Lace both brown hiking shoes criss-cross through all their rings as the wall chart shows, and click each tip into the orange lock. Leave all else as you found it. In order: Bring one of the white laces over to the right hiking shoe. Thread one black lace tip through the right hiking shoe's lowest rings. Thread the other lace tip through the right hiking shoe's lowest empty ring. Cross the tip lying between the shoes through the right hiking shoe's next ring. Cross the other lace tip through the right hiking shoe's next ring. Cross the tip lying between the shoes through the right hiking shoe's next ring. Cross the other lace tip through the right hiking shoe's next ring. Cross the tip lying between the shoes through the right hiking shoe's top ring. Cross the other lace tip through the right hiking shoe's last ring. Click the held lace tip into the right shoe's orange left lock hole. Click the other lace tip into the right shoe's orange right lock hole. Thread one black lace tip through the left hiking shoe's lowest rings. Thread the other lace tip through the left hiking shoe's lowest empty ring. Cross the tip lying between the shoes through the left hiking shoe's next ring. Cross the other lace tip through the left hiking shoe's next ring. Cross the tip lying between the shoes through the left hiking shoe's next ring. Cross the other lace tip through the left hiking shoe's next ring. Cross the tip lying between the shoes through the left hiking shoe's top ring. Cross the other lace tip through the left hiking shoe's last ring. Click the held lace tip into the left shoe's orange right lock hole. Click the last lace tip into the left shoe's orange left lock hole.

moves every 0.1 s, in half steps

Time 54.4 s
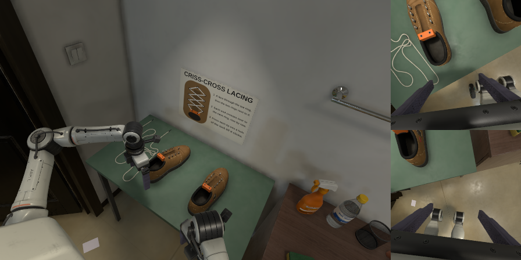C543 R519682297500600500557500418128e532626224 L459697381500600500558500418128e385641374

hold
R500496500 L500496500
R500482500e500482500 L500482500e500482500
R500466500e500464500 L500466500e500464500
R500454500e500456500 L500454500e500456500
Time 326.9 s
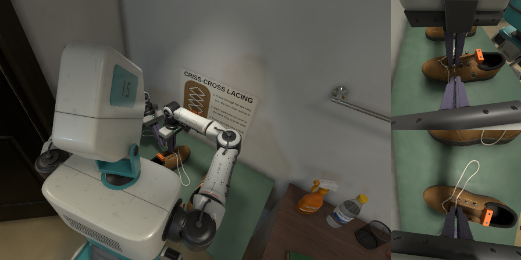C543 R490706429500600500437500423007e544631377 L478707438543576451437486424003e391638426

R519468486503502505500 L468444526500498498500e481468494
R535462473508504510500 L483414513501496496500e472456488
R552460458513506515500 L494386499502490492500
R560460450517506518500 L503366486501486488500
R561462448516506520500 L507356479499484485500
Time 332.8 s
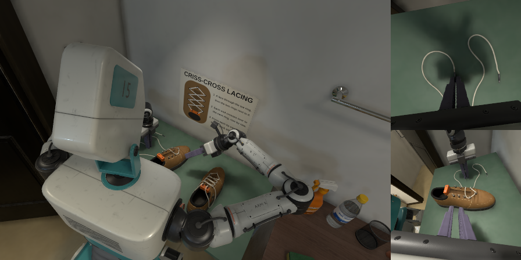C543 R510690409431570518559539571015e590634329 L456727452500600500556500583004e388642426

hold
hold
hold
hold
L500498500
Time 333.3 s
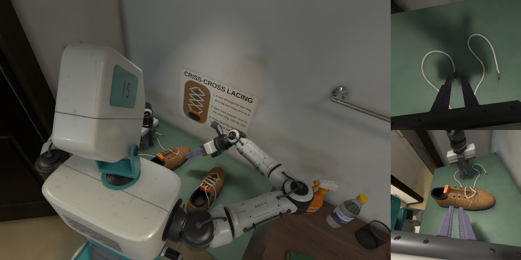C543 R510690409431570518559539571015e590634329 L456727452500600500556500583026e388642426

L503488505
L507478514
L522472542
L534472567500500500500
L545480584
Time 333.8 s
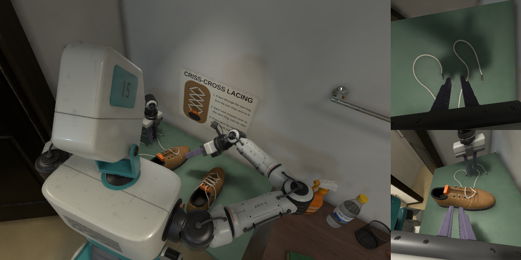C543 R510690409431571518559539571015e590634329 L462721463500600499556500583026e395640427

L546492588
L541506576
L530518558
L517522534
L507520514
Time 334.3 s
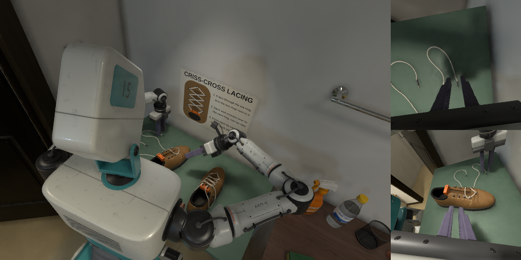C543 R510690409431571518559539571015e590634329 L470724478500600499556501583026e417645427

L501514504
hold
hold
hold
hold
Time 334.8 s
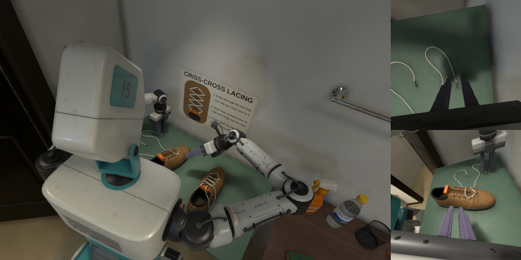C543 R510690409431570518559539571015e590634329 L470725478500600500556500583026e417646427

hold
hold
hold
hold
hold
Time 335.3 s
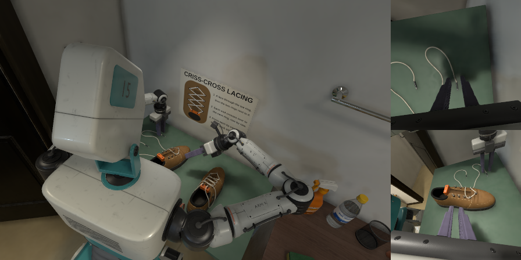C543 R510690409431570518559539571015e590634329 L470725478500600500556500583026e417646427

hold
L505506497500504500500
L509512496500506500500
L507516497500504500500
L504514499
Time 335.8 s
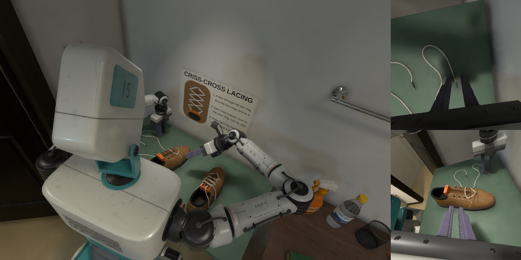C543 R510690409431570518559539571015e590634329 L471727478500600500558500581026e418647426

hold
hold
L500502500500502500474
hold
L500502500500500500500
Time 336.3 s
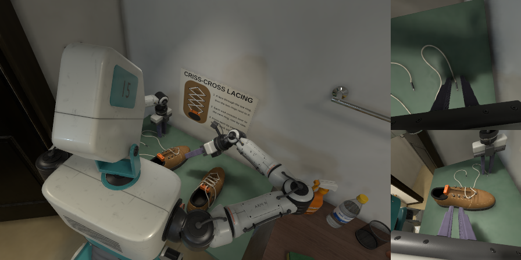C543 R510690409431570518559539571015e590634329 L471728478500600500559500581026e418647426

hold
hold
hold
hold
hold
R495508503 L500486500
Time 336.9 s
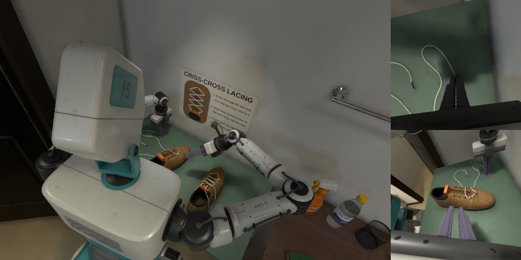C543 R510690408431570518559539571015e590634329 L471728478500600500558500581003e418647426

R492518508 L500466498500502500500
R487530513 L505438489502510500500
R480538516 L509418475503518503500
R482534515 L514412456505522505500e477442501
R488526510 L518418438505526505500e476442499
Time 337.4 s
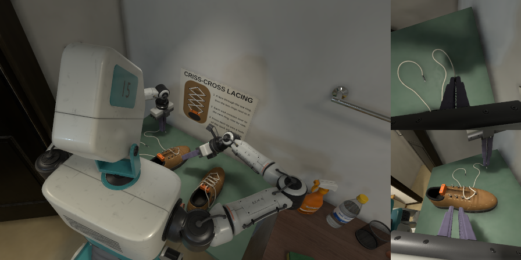C543 R506697412431570518559539571015e588637335 L473711472498600504568498574003e413637427

R494512507 L521434423505528505500e482454498
L527454412503528505500e491464496
L533472405503528507500
L539486404505526507500
L544498411507520508500
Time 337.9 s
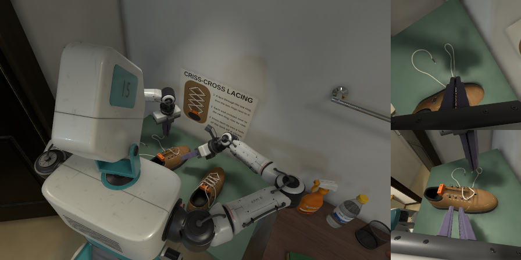C543 R505699413431570518559539571015e587638336 L480699451495599509583499555003e412627426

L543504424507512508500
L534506438510506508500
R500502500 L525506452514502509500
L517504467511500506500
L513502480507500504500
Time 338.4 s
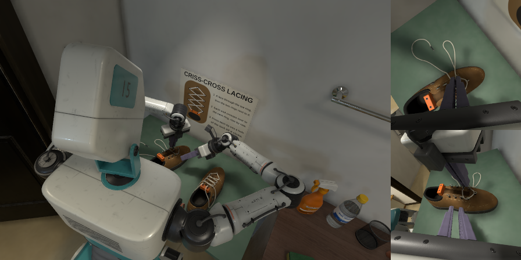C543 R505699413431570518559539571015e587638336 L490700433488597521588500548003e424624423

hold
L500500498
hold
hold
hold
L500506498502500500500
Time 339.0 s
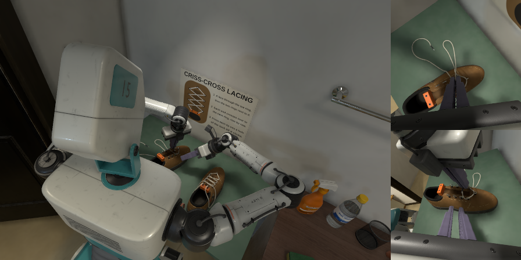C543 R505699413431570518559539571015e587638336 L491700431487597523588500548003e425624423

L501514496
R500502502 L501518494500498500500
R497506505 L502518492498494498500
R490512510 L503514488491488494500
R485516513500502500500 L503510486484480490500
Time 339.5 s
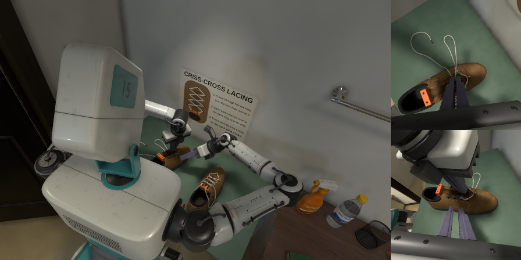C543 R504701414431570518559539571015e587638337 L491704429489598518584500554003e426626423

R484518515 L503508486483472486500
R484520515 L505506487483468484500
R484518515 L505506485483468484500
R485516513 L505504489485472486500
R485512513 L504502493490482492500
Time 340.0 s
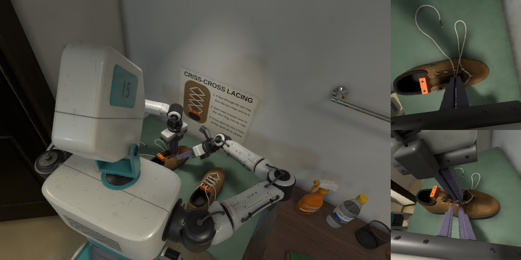C543 R500706418432570519559539570015e584640343 L493706426499600501566499575003e419631426

R487508513 L501502496495492497500
R490504510
R490504508500500500485
hold
hold
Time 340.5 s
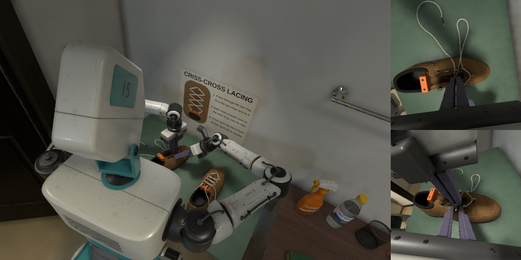C543 R497707420432571519559539570015e582641346 L493706425500600500564500577003e418631426

hold
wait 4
L500500500500500500510
L500500500500500500505
R502500498
R505500495
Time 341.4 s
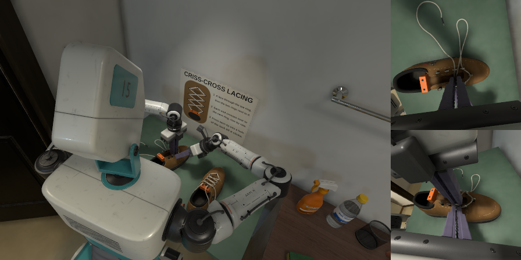C543 R498707420432570519559539570004e582641346 L493706425500600500564500576007e418631426

R515500487 L498502498500500500505
R526500477
R535496471 L498498500
R538492465 L498492500
R538472467 L492482507498500500500
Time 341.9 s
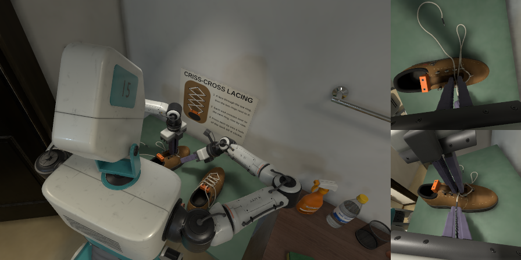C543 R506706413432570519560539570004e587641337 L492705425500600500565500576011e417631426

R532444474502498500500 L482468515497500497500
R520414484506496499500 L467462528492502490500
R504388493512494501500 L450460542487506485500
R493368503516490503500e502456480 L442460551483506482500
R488358508521488505500 L439464552482506482500
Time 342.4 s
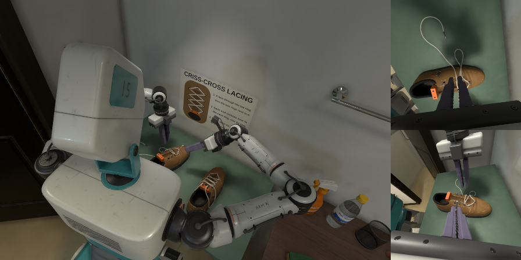C543 R509680410430568522556533576004e590632328 L482695434511599491567500574011e401631427

R485354511524488503500 L449472544485504484500
R484352509524488503500 L467480530490502490500e466502497
R482352508525488506500 L482488517495502495500e482494496
R483352511525490506500 Le496498499
R483352511526490504500
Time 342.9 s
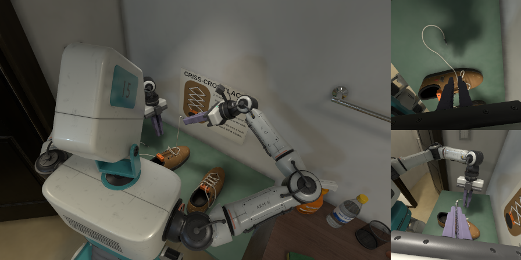C543 R504635413425559530546513588004e587621329 L474690441519596482569500572011e391632426

R484354509526492502500
R486370507522494503500
R489392506514494503500
R490424506508496502500
R495454505504500501500
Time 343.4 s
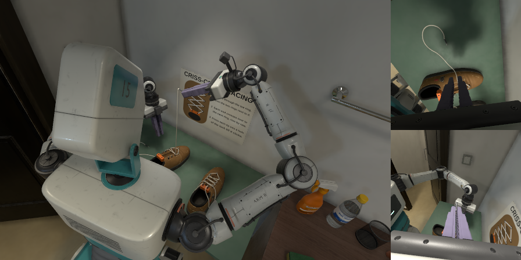C543 R501606415423553534541500591004e581610334 L474691441519597482569500573011e391632426

R498478502
hold
hold
hold
hold
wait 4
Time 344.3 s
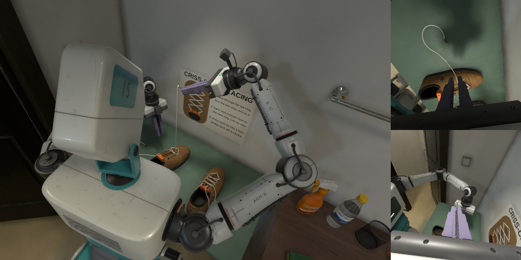C543 R501604415423553535541500591004e581609334 L474690441519597482569500573011e391632426

hold
R506506483500500500508 L502500500496486501503
R515514460 L502498502491468504500
R526524426 L502496502482444508500
R535540403500498498500 L502494502473424510500
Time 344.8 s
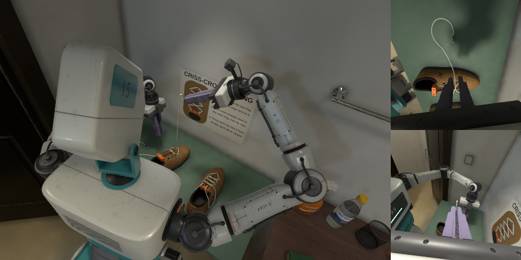C543 R505609403423553536542499591004e585613326 L474690442521595478542511590014e391632426

R535562416503492486500 L501496504468412514500
R526586446506484471500 L499496506466406515500e494492499
R517614489508476455500e499500506 L496498507463406519500
R509634523508468442500 L494498507463408521500
R504642540509462439500 L495500505462408522500
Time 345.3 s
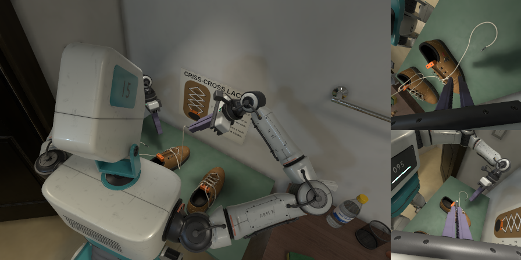C543 R510638397441576526517481597004e589617320 L473689443529591469456542579014e390631426

R501642543507458438500 L493500505460410524500
R494638538505456442500 L491498502458412526500
R481632533501456447500e451486594 L490500500455412529500
R453622516500458455500 L488500497454412531500
R435612496500462463500 L489498495454414531500e485490495
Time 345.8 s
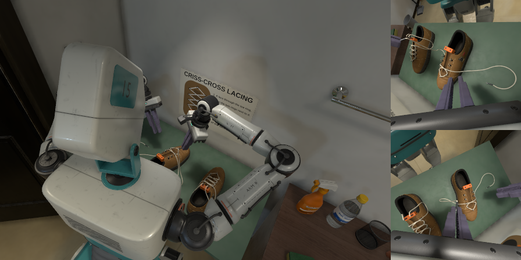C543 R503674404477597509466483593004e577614346 L471689443536584459408539498014e387631425

R455604474499464469500 L489498494454418533500
R490598461497464475500 L490498492451420536500
R532594474496466483500 L492498490451424536500
R562590499497468487500 L492496490456432533500
R567584529498470489500 L495498493468452526500
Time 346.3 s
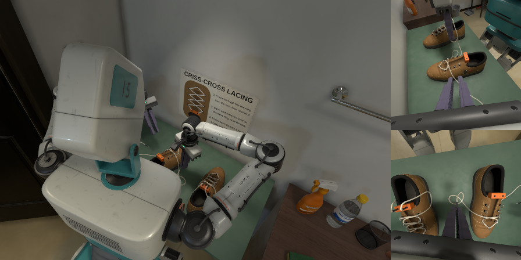C543 R509701400495600502436495576004e572621355 L468688441542577452430494429014e384629424

R560578552498472491500 L497498495480472516500
R554574563497476493500 L498500500490486506500
R551572564499480494500e487534522 L498500500
R548564562503486497500
R543556556502492498500
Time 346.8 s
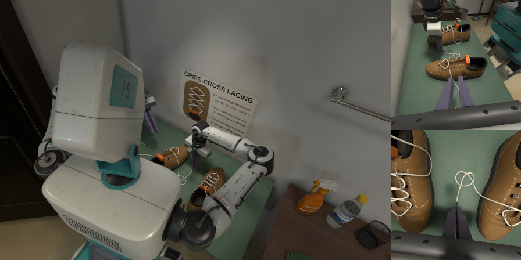C543 R523721416500600499422500563004e570633361 L468688441543576451437486423014e383629424

R537542547502496498500
R530528541
R526516539
R525512534
R519506527
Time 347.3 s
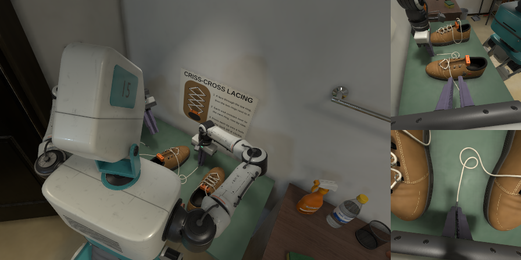C543 R531727427500600500421500562005e567639364 L468688441543576451437486423014e383629424

R513502515500500500521
R505500507
hold
hold
hold
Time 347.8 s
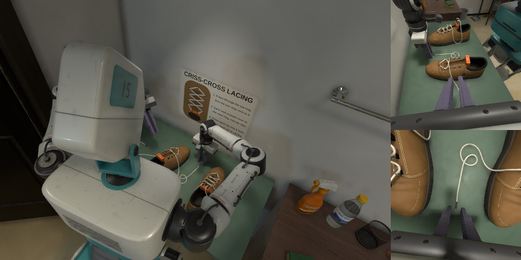C543 R532727428500600500421500562026e566639365 L468688441543576451437486424014e383629424

R502498500
hold
R500498500
R497496495
R487496485
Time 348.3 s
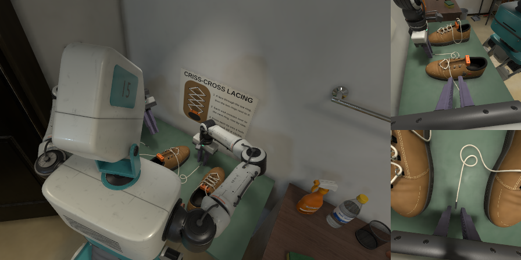C543 R532726427500600500421500562026e566639364 L468688441543576451437486424014e383629424

R481498475
R479500473
R482500478
R490500488
R497500495500500500500
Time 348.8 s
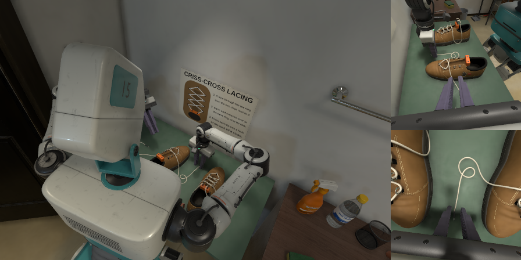C543 R527726422500600500421500562026e568638363 L468688441543576451437486424014e383629424

hold
hold
hold
hold
hold
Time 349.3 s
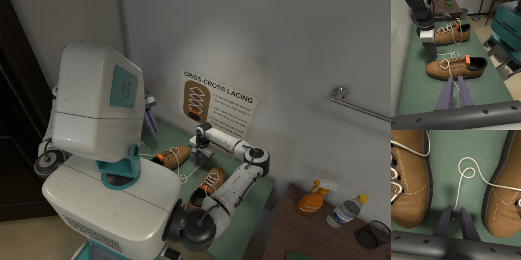C543 R527726422500600500421500562026e568638363 L468688441543576451437486424014e383629424

hold
hold
hold
hold
hold
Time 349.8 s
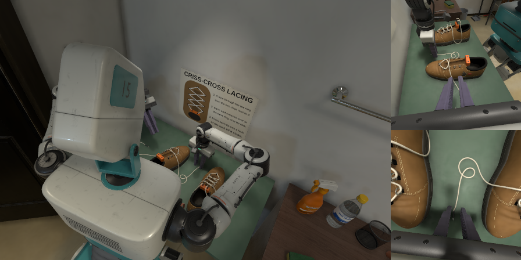C543 R527726422500600500421500562026e568638363 L468688441543576451437486424014e383629424

hold
hold
hold
hold
hold
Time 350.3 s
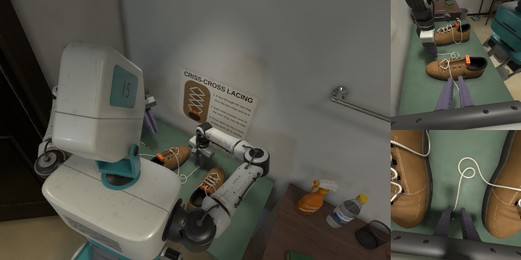C543 R527726422500600500421500562026e568638363 L468688441543576451437486424014e383629424

hold
hold
hold
hold
hold
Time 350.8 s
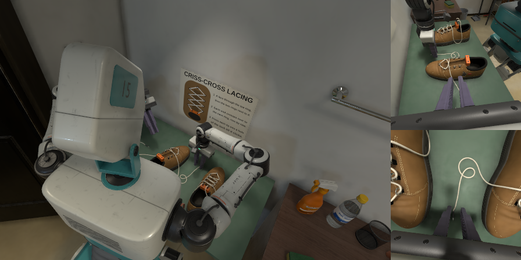C543 R527726422500600500421500562026e568638363 L468688441543576451437486424014e383629424

R505500497500492500500
R510502494500486500500
R510506494500488500500
R505510497
hold
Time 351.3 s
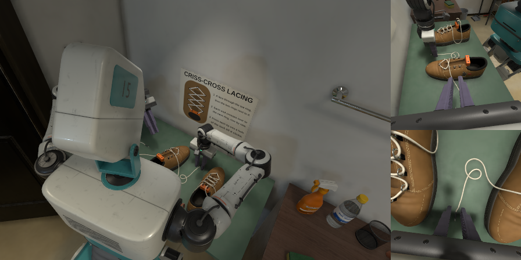C543 R529728421500600500417500556025e569638362 L468688441543576451437486424014e383629424

hold
R500502500500500500475
hold
hold
hold
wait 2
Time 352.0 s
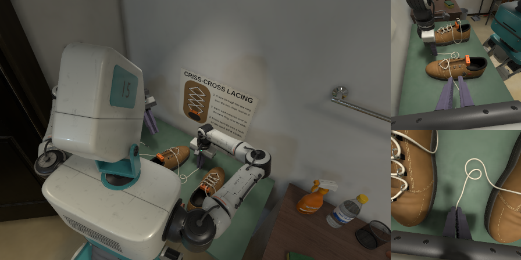C543 R529728421500600500417500556004e569638362 L468688441543576451437486424014e383629424

hold
hold
R500484498500496500500 L505508497
R500462498500486500500 L510520492
R499432496498462498500 L516532485
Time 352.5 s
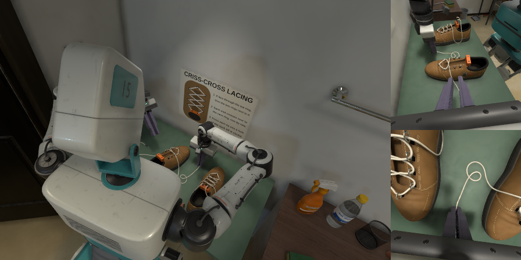C543 R529724421500600500414500552004e570636361 L469690440543576451437486424014e384630424

R496412491497438495500 L518540482
R487406487495418495500 L516536485
R475412482493404494500e487454501 L510524490
R456432476491398496500e477462511
R438454474489398495500e469474520 L500502498
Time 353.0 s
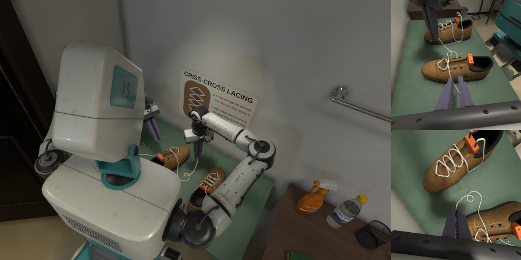C543 R521700416506600498406505465004e568625361 L472698436543576451437486424014e385632425

R426474484489400495500
R418486499488404497500
R416496518486420497500
R419504533487440495500
R431508536490466490500
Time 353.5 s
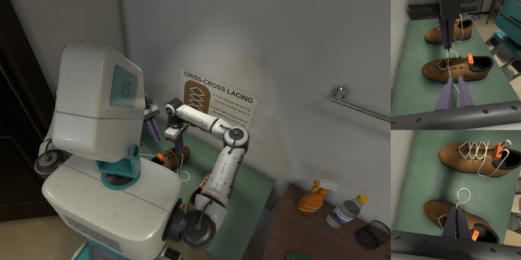C543 R499697419514599492454499411004e549625374 L472698436543576451437486424014e385632425

R445506529493488484500
R461504520495498487500
R477504511498500491500
R490502506
hold
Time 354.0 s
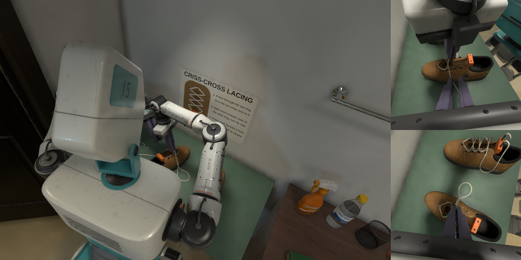C543 R492698423523597489457500410004e531626380 L472697436543576451437486424014e385632425

R500500500500500500500
hold
R500502500
R498506500
R496512499
R494516501 L502502498
R492518500502502502500 L505506495
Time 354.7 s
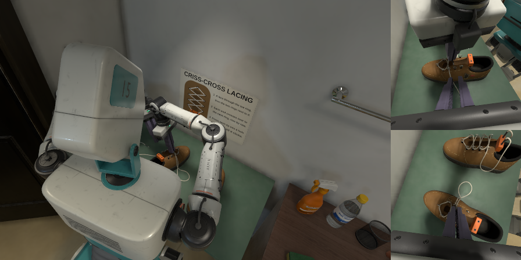C543 R491700423523597489457500410004e530627380 L472697436543576451437486423014e385632425

R489516502506508511500 L508512490
R487510503510514519500 L511518486
R487506503512518519500 L514520483
R487506503513520517500 L516522483
R487506505511520517500 L514520483
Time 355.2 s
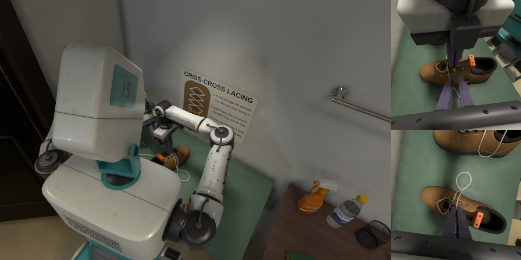C543 R487704424509600496445501417004e539629378 L476702432543576451437486424014e386634425

R489504504509520516500 L514516485e508498502
R491502502506514511500 L515510487
L515506489
L512506490
R500500500500500500500 L508504492
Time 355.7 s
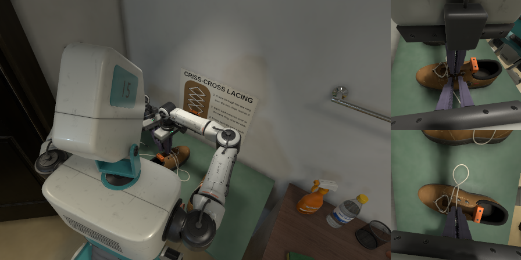C543 R486704424500600500437500423004e543630377 L479705429543576451437486424014e388634426

L505502495
hold
hold
L500500500500500500485
hold
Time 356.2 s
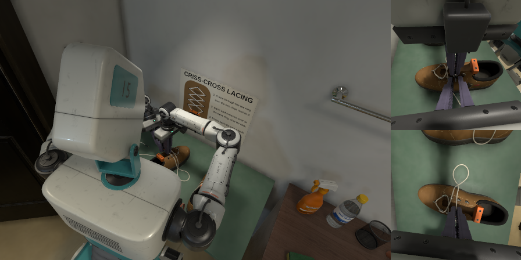C543 R486704424500600500437500423004e543630377 L480706428543576451437486424011e388634426

hold
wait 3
R500500500500500500510
R500500500500500500505
L498500502
L492500507
